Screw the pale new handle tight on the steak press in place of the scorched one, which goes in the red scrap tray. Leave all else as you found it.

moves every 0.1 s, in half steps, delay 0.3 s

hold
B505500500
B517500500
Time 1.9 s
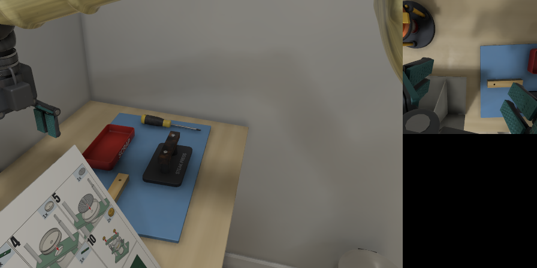C532 R425583365501600501547499588112e538494336

B529500500
B532500499
B524500499
hold
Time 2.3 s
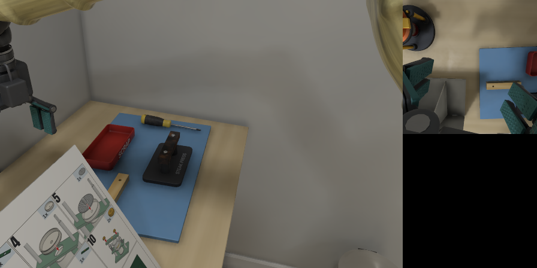C532 R423583366500600501547499588112e535494337

hold
hold
hold
R498504501
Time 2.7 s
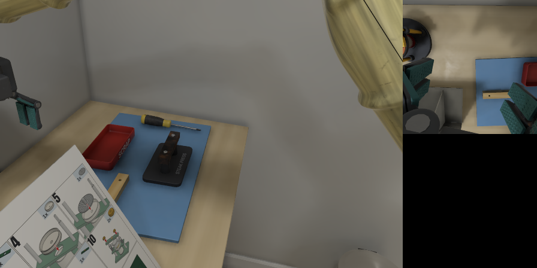C532 R414584372501600500547499588112e526495342

hold
hold
hold
R524500543496496495460
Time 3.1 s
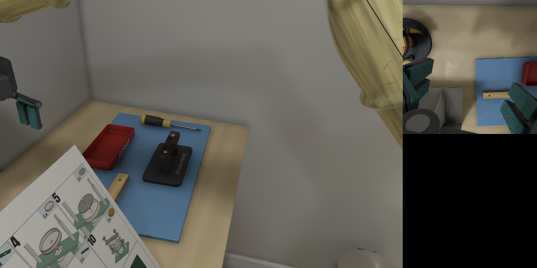C532 R414584372501600501547499588112e526494342

R551498583493494492460
R564498606492492491460
R561500603495492488460
R559500598497492487500
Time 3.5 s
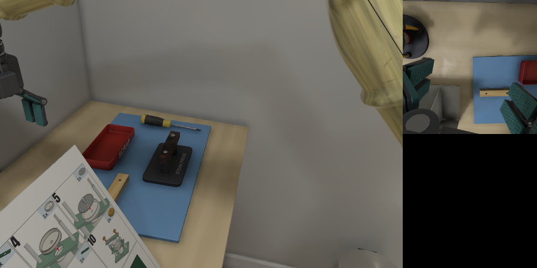C532 R417583377503600499546499589106e527494344

R559498598495492488500
R561498601495492488500
R561502601497492487500
R559502598497492487500
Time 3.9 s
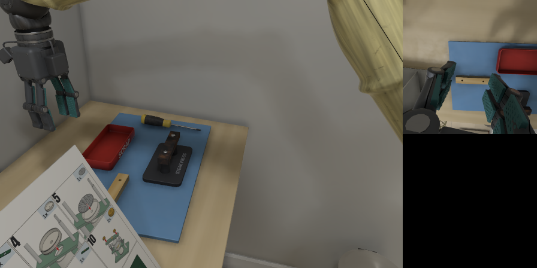C532 R430583399511599495540500592057e533496359

R559500598497492487500
R560498602497492487500
R560500599497492487500
R559500598497492487500
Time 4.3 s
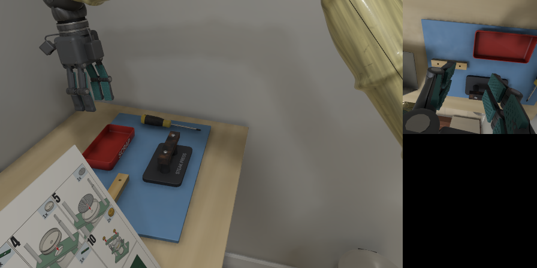C532 R443583421520598492535500594057e537500371

R559500598498492489500
R560504599498492489500
R559508598497492487500
R555524593498492486500
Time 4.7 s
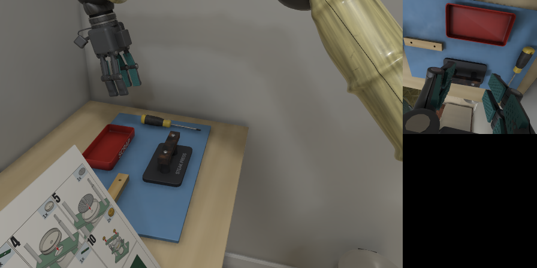C532 R456583443529595490529501596057e539506382

R551542586498492486500
R543560571498492486500
R536574559499492487500e490560538
R527576546499492490500
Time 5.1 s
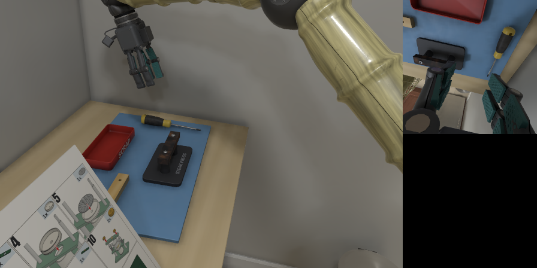C532 R469586464538592490524501597057e539516393

R519566534501494492500
R514548522500496494500
R509534513500496494500
R505518509
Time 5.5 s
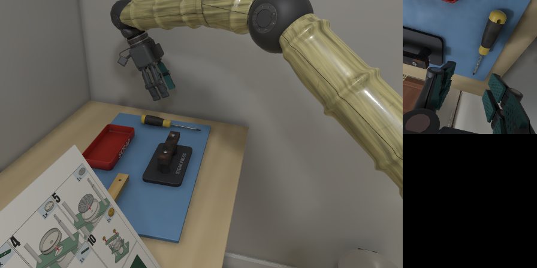C532 R476602477546588490518501598057e537529401

R503508503
R500500500
hold
hold
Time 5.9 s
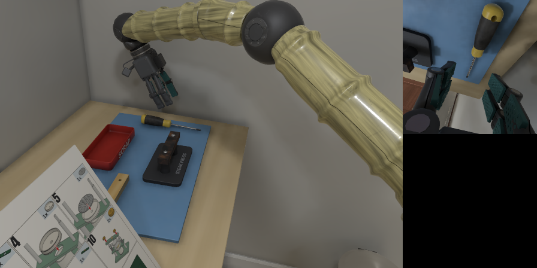C532 R478609480550586491516500599057e535535403

hold
hold
hold
R500498497
R500496497
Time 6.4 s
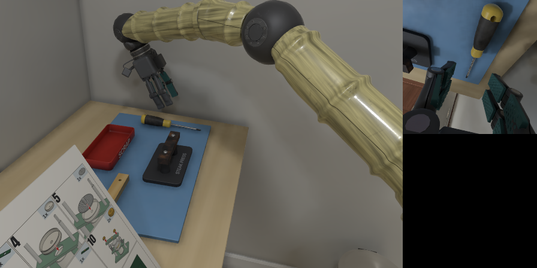C532 R478609480549587492516500599057e535535403

hold
hold
hold
R478534506
R458564513
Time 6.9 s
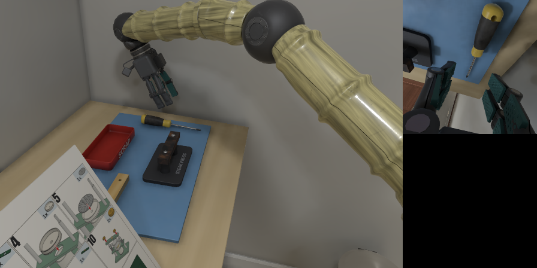C532 R478608480549587492516500599057e535535403

R454578514
R467566511
R481546503
R487534501
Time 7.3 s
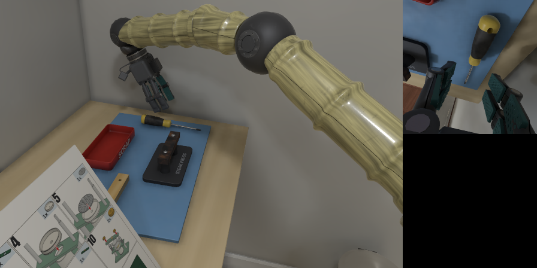C532 R473615481549587492516500599057e531544404

R493522501
R497510500
hold
R500498497
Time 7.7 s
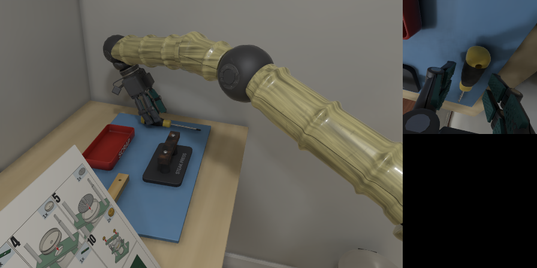C532 R468627483549587492516500599057e526558405

hold
R500500500
R500500500500500500468
hold
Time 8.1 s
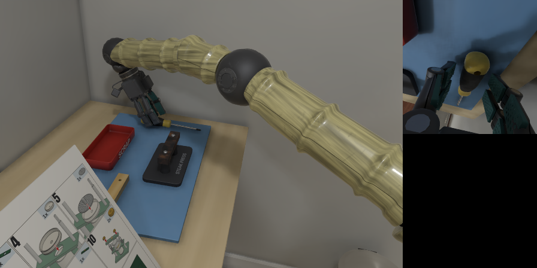C532 R467628483549587492516500599057e525559405

hold
hold
hold
hold
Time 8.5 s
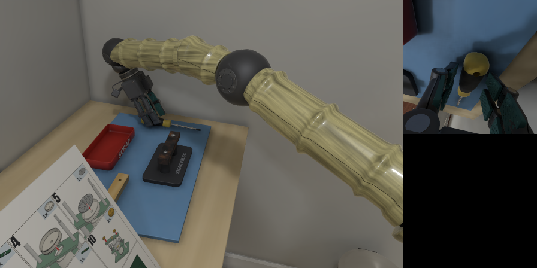C532 R467628483549587492516500599038e525559405

Re493498492
hold
R500492497503504503500e495482488
R503466497506516519500e520426493
R505440493508530533500
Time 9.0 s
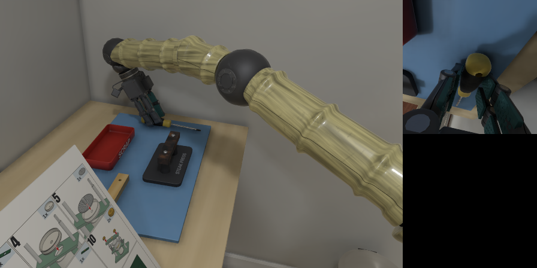C532 R467628483549587492516500599033e525559405

R506424489511536540500
R502430487516538542500e568358478
R501436489520540541500e551364452
R504434489523544541500e548368437
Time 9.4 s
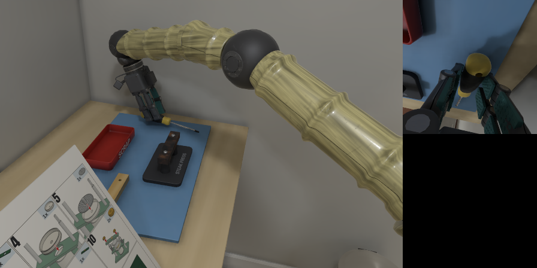C532 R468622483537592490528500596033e529545404

R502434487528546542500e553374430
R502440487534546539500
R501452486537546537500
R497460487542546533500
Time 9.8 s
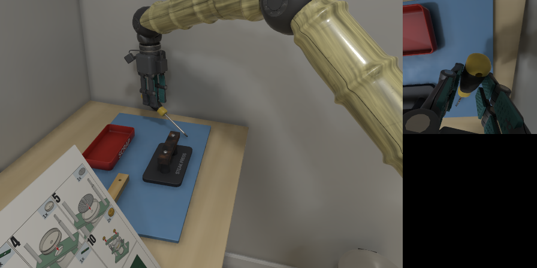C532 R468609480504600498556500583033e542515395

R497468487543546528500
R495476488545544524500e434472369
R496486490547542520500e411500368
R495494491547530517500e401522371
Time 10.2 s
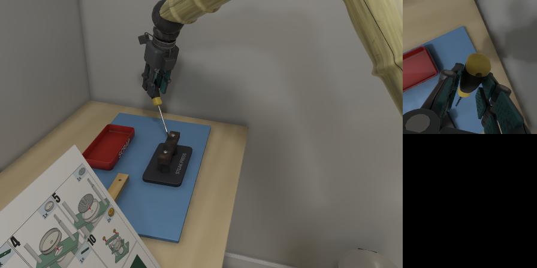C532 R469599479481595524579500562033e548494376

R495502491549516516500e393544378
R496512493553506515500
R496518495552502513500
R496520495533500508500
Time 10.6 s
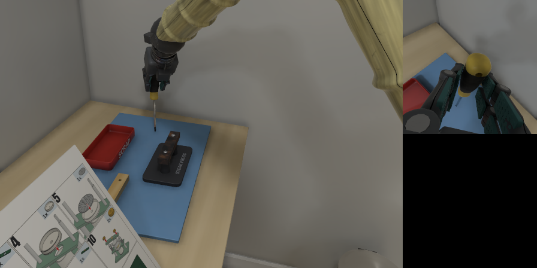C532 R469594477477577560594501534033e533491349

R495520497511500501500
R496514498486500493500
R494512500464500486500
R496512501454498484500
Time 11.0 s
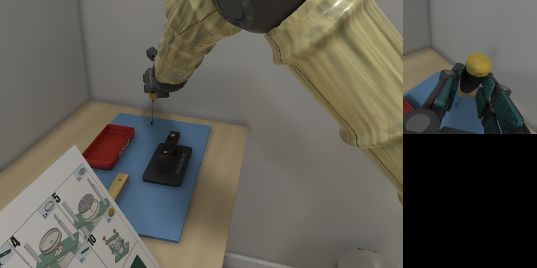C532 R469596476473546584595501530033e514504330

R499512498453496485500
R497512500453496483500
R496510501453498483500
R494510502454498484500
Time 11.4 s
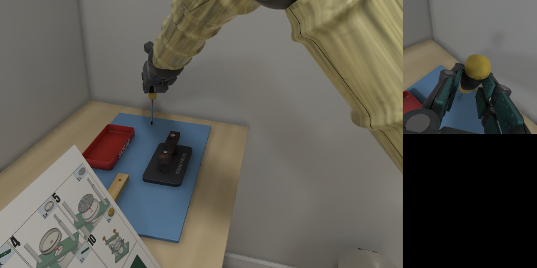C532 R469595475477562575596501529033e522497339

R496510501454498484500
R498510504454498484500
R497510505454498484500
R497512505453498485500
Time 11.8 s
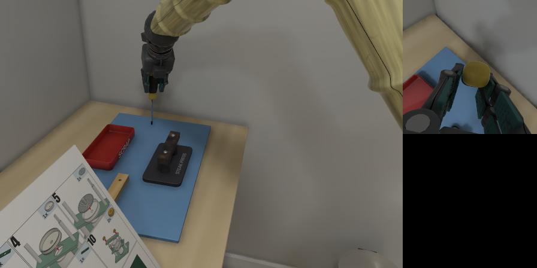C532 R468594475484585550595501530032e535492356

R497512505453498485500
R498514504467498489500
hold
R497516497495498497504
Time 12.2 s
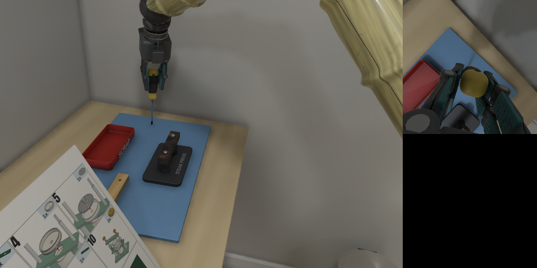C532 R468593476493598521595500530032e539498373

R499516498
hold
R500516500497500500500
hold
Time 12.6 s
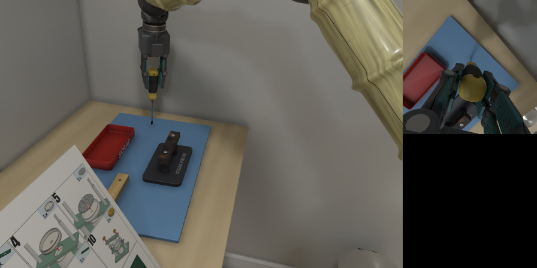C532 R468593476497600508595500530032e540504380

hold
hold
hold
R498498501499498498490
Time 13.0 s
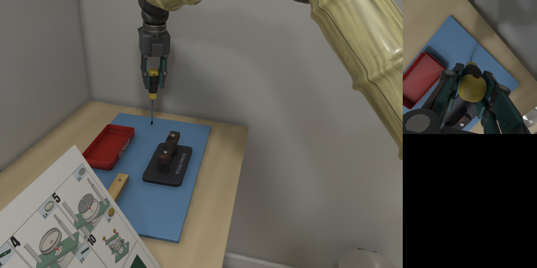C532 R468593476497600507595501530031e540503380

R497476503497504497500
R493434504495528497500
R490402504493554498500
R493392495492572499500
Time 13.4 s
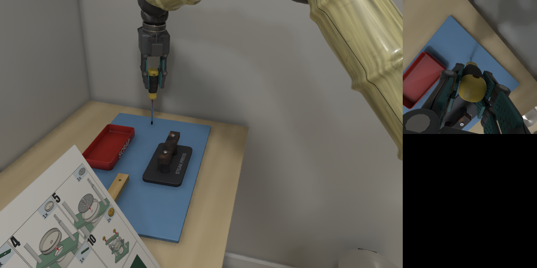C532 R468592477498600507596500530031e540503380

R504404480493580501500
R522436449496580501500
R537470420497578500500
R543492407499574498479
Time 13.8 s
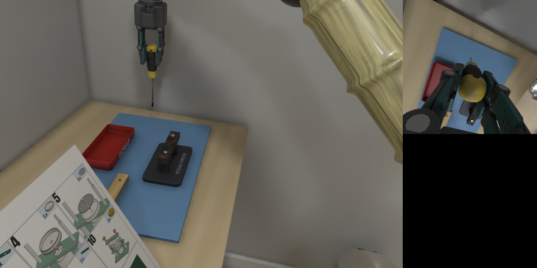C532 R467573476500600502599500487031e537505379

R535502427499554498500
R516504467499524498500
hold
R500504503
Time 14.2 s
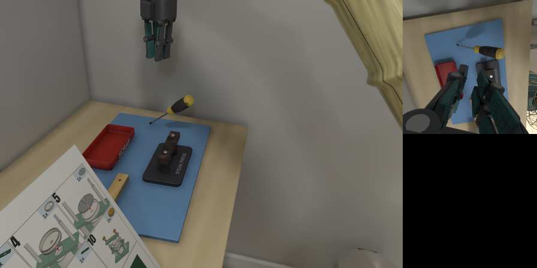C532 R475566460499600501577501436010e538493361

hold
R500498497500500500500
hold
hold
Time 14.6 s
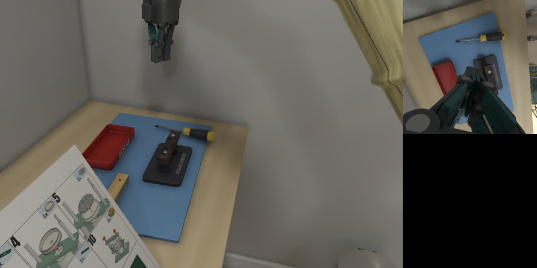C532 R476567459500600500573500432000e537491357

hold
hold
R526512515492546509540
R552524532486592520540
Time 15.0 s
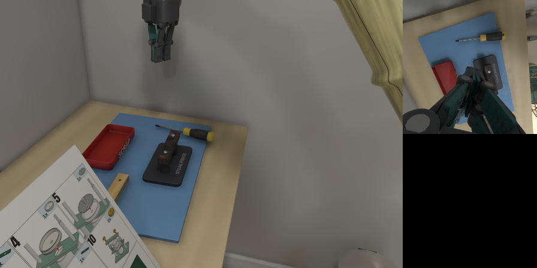C532 R476567458500600500573500432000e537491357

R567532540487610527540
R566536536492608528540
R561550527498600531521
R554570522504586531500e507484475
